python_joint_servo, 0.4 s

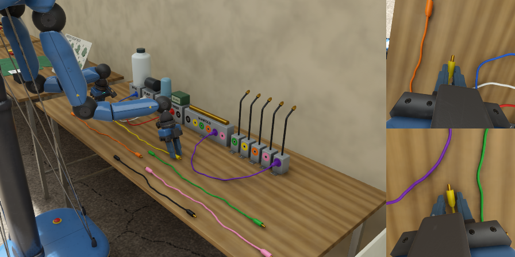R joints 24 7 86 -18 -83 61, 452 -457 20, 3 -34 -94, -100 -9 0, 28. L joints -25 1 102 -18 -113 114, 401 137 72, -3 34 -94, 100 9 0, 14. Torso joints 742. Base. Camera -428 -1601 822, 59 69 -43, 76 -65 0
right.servo_j([0.425, 0.127, 1.497, -0.306, -1.452, 1.063])
right.gripper.move(0.028)
left.servo_j([-0.439, 0.022, 1.786, -0.321, -1.970, 1.994])
left.gripper.move(0.014)
torso.move(0.742)
base.move(0.000, 0.000, 0.000)

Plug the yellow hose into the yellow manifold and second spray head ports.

right.servo_j([0.425, 0.126, 1.491, -0.306, -1.446, 1.065])
right.gripper.move(0.000)
left.gripper.move(0.000)
